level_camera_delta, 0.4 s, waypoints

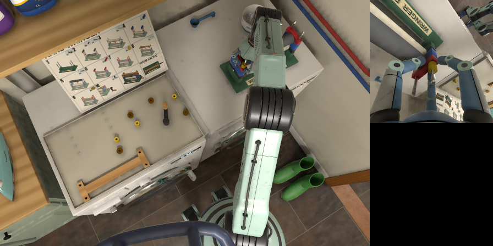R 231 963 527, -5 100 -3, -73 -6 -68, 30, tips 0 -23 146, 20 11 146, -20 12 145. Base. Camera 1125, 0 96 29, 100 0 0

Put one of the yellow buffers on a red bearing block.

R498476499501500499504t500499500i501501500m496503502 B500500500
